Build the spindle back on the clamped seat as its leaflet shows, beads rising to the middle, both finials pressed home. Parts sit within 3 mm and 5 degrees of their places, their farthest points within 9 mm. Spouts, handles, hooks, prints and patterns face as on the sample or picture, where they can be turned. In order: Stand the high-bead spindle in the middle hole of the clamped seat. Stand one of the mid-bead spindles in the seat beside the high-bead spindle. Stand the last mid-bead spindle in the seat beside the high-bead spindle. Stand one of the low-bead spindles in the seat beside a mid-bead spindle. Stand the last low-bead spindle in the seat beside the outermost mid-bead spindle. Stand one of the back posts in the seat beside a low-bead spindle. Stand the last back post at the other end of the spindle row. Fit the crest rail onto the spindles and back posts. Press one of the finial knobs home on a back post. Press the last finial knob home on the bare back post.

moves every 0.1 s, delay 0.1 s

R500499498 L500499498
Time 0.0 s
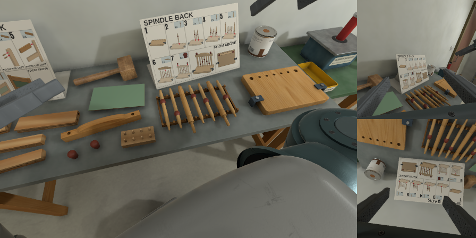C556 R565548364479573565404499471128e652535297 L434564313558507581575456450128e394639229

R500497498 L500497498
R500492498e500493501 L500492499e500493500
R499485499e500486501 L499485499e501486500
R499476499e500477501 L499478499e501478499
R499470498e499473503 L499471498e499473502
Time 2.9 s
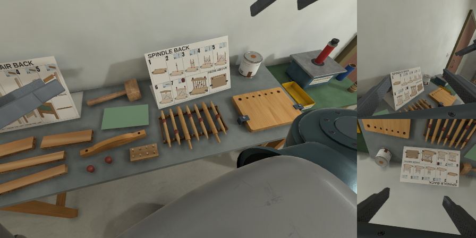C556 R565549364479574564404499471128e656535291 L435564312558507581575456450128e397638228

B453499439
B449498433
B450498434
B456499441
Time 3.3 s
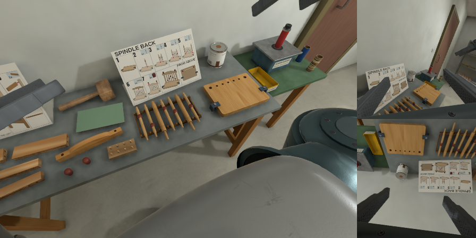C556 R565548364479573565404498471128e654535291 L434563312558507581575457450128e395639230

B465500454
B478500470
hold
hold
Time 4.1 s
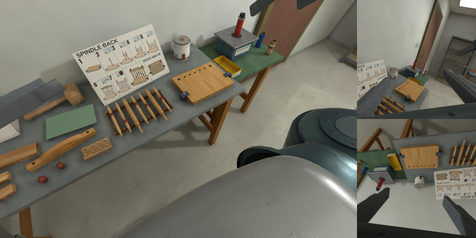C556 R565549364479574565404499471128e652535296 L434564313558507581575456450128e395638228

hold
hold
hold
hold
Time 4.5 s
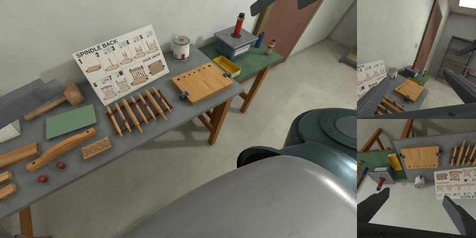C556 R565548364479573565404499471128e651535297 L434564313558507581575456450128e394639229

hold
hold
R494503500499499499460
R486509503497499499460
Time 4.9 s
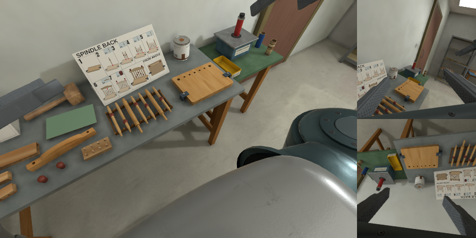C556 R565548364479573565404499471128e651535297 L434564313558507581575456450128e394639229

R473520509494497497460
R462529513492496496460
R454535516492494495460
R451537517492494495479
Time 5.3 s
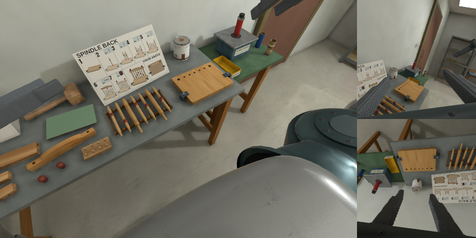C556 R556555368479578559405500467036e643541318 L434564313558507581575456450128e394639229

R449538517493493495500e439553584
R447539518493493495500e439542569
R445540518495492496500e448527550
R444540519496491496500e452523541
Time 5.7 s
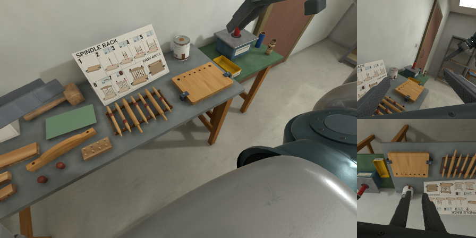C556 R537570375479585549409502459026e624556342 L434564312558507581575456450128e394638229

R444541519498491497500e455525534
R444542520499490497500e456528530
R443543520500490498500
R443543519501489499500
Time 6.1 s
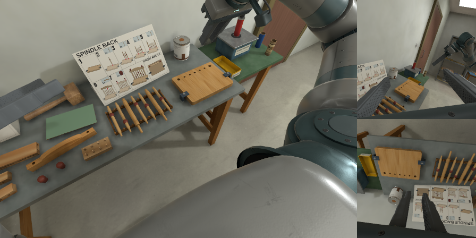C556 R521582381478587545413504451026e609564353 L434564312558507581575456450128e394638229

R443543519502489499500
R443543518503489500500
R443544516504490500500
R443545515505490501500
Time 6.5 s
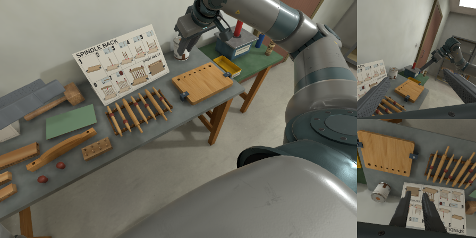C556 R500599388473586543421506439026e596575358 L435564312558507581575456450128e394639229

R443545513506491502500
R443545511506491502500
R444545507506492502500
R444545504505493502500
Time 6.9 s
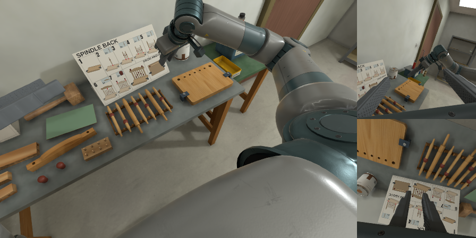C556 R482614392468583545427509432026e583586360 L435564312558507581575456450128e394639229

R444546500505495502500
R444546497503497502500
R445547492
R446547488500501501500
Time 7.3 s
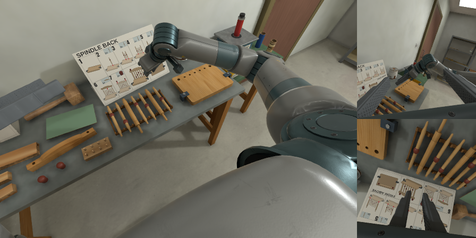C556 R465627392465582546430510429026e569596359 L435564312558507581575456450128e395639229

R447547482497503500500
R449546478495506500500
R450545473492509499500e440524487
R452545468490511498500
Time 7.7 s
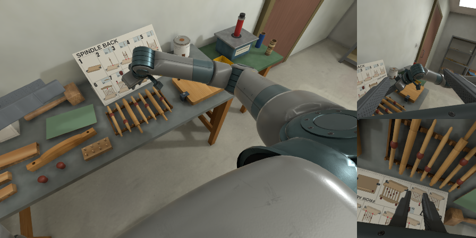C556 R448643387467583544427507432026e551606356 L435564312558507581575456450128e395639229

R456542466488513497500
R460539465487513496500
R468531470488512496500
R478522476491509497500
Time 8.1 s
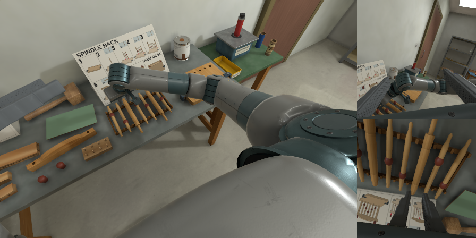C556 R432658375477591535418501443026e531612350 L435564312558507581575456450128e395639229

R488512485495505498500
hold
R499500497499501500500
R500499499
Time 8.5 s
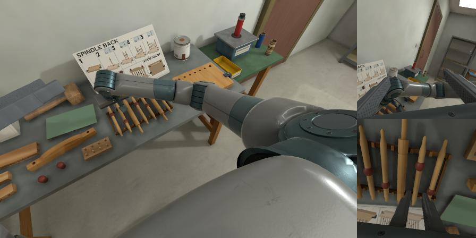C556 R429662371481593532415501447026e526613347 L435564312558507581575456450128e395639229

hold
hold
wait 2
R502498500
hold
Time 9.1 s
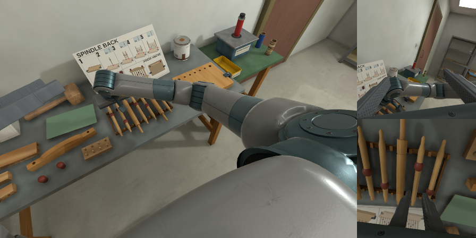C556 R429662371480593532415500448026e526613347 L435564312558507581575456450128e395639229

hold
R501498499
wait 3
R501507500
R502515501
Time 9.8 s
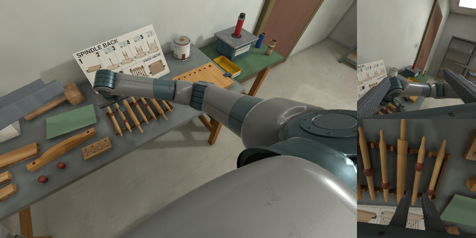C556 R429661371480593532415500448026e526613348 L435564312558507581575456450128e395639229

R502526501
R502531502
R502531501
R502526500
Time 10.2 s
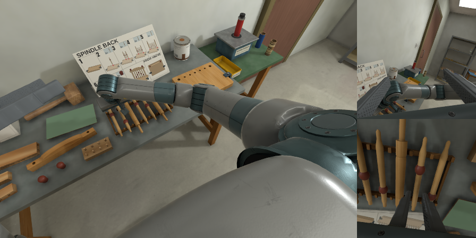C556 R429670372481593532415500448026e527616345 L435564312558507581575456450128e395639229

R501516499
R501508499500499500474
hold
hold
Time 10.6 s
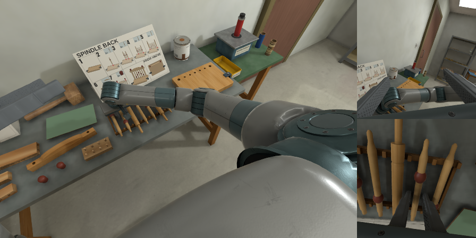C556 R429675372480593532415500447013e527618344 L435564312558507581575456450128e395639229

hold
R501498499
R501491499
R501481500500501501500
R505464503499503503500
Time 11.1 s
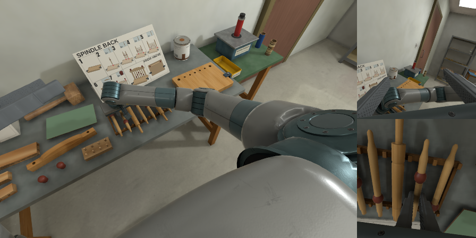C556 R430674372480593532415500447013e528617345 L435564312558507581575456450128e395639229

R511452506496507505500
R523450514492514511500
R534456521487521516500
R543468526484526521500
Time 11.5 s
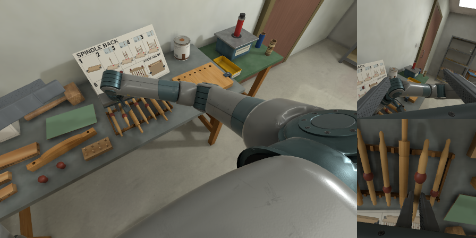C556 R434660375476593529411491456013e535614349 L435564312558507581575456450128e395639229

R547477529482529523500
R550483531482530524500
R551485532482530524500
R552486532483530524500
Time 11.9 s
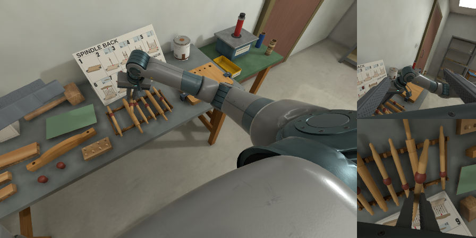C556 R448653384460589521408462490013e556618347 L435564312558507581575456450128e395639229

R552487532483530524500
R553488533483530524500
R555488534482530524500
R556488534482530524500
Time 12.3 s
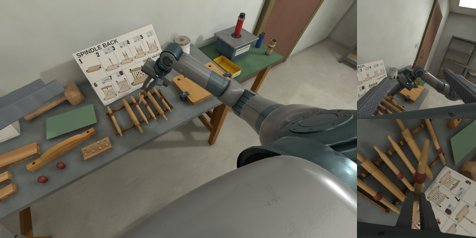C556 R465649395444580520425440530013e575622340 L435564312558507581575456450128e395639229

R557489534482530524500
R558490534483531524500e537514469
R558490535483531524500
R558490535483530524500
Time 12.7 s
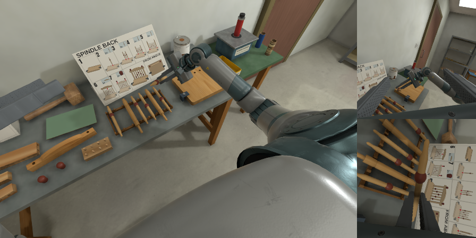C556 R484645407431568526459434563013e589626330 L435564312558507581575456450128e394639229

R557491535482530524500
R556492535482530524500
R554493534482530524500
R553494534483531524500
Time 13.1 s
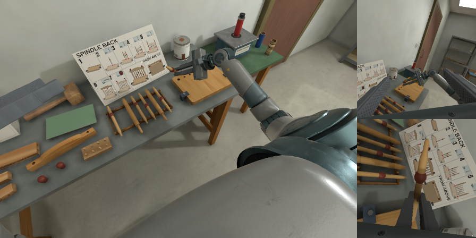C556 R503642419425554538502444583013e595630321 L434564312558507581575456450128e394638229

R551495533483531523500
R549497533482531523500
R546499533482530523500
R542502534483529523500
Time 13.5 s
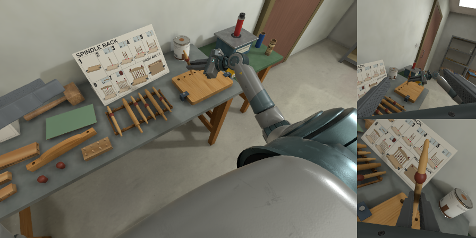C556 R519641430428544554544468584013e594635315 L434564312558507581575456450128e394638229

R536504535484528522500
R520508536488522517500
R504511535492516512500
R490512530
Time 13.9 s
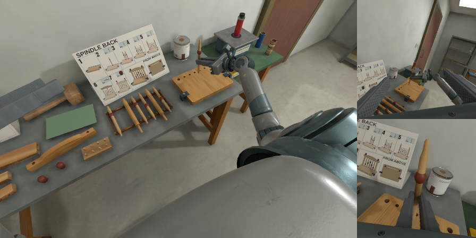C556 R530644443436538567572497569013e586638316 L434564312558507581575456450128e394638229

R486511523498504502500
R489506513
R494502505 L500499498
hold
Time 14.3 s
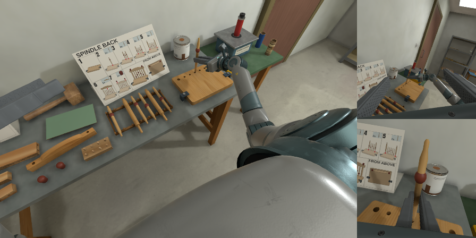C556 R526647449438538569574500567013e581637320 L435564312558507581575456450128e394638229

hold
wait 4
R499498498
hold
R499498498
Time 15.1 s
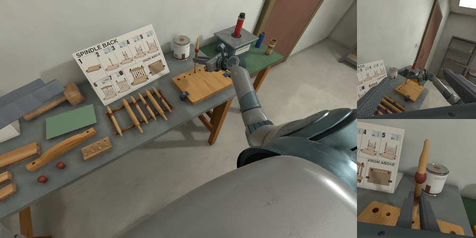C556 R526647449438538569574500567013e580637320 L434564312558507581575456450128e394638229

hold
hold
R500500499
R501503500500500501500
R501506500
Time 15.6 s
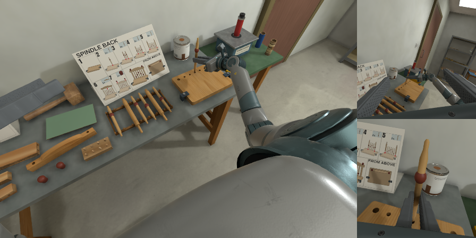C556 R526648449438538569574500567013e580637320 L434564312558507581575456450128e394638229

R501509499
R500512499
R500514498
R500515498
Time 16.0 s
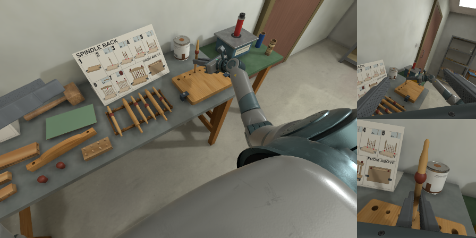C556 R526651450438537569574500567013e580638320 L434564312558507581575456450128e394638229

R500516498
R500516498
R500515498
R500511498
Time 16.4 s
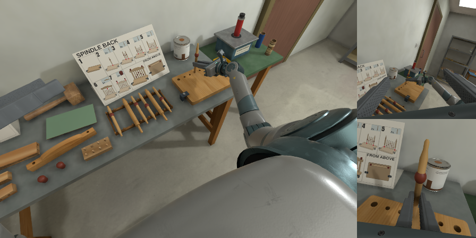C556 R526655450438536569574500567013e579639319 L434564312558507581575456450128e394639229

hold
R500507499
R499505499
R499504499
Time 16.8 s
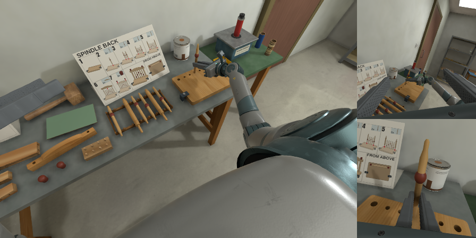C556 R526655450438536569574500567013e579639320 L434564313558507581575456450128e394639230

hold
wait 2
R500501499500500500500
R500498499
hold
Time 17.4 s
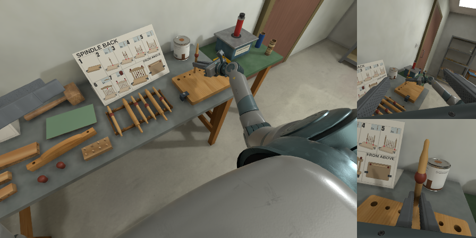C556 R526655450438536569574500567013e579639319 L434564313558507581575456450128e394639229

R500498499500500500510
R500498499500500500508
hold
hold
R501497498
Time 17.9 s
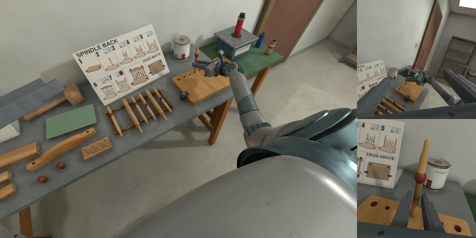C556 R526655450438537569574500567023e579639319 L434564312558507581575456450128e394638229

R505495493
R510491486501500500500
R516486474503497498500
R518481464505492494500
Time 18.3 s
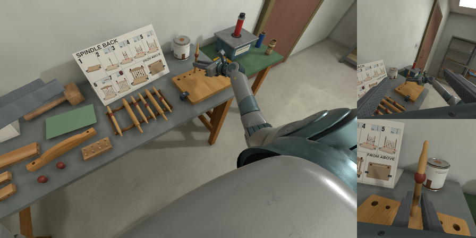C556 R528653447438536569574500567021e582640316 L434564312558507581575456450128e394638229

R508481463509484488500
R493484466513477482500
R479490472516471478500
R473493476518469477500
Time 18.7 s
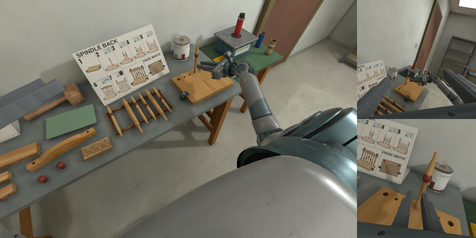C556 R530648437432539562560483578021e593636313 L434564312558507581575456450128e394639229

R471496478518469476500e510481522
R470497477518469476506
R469499476518469476500
R470500475518469476500
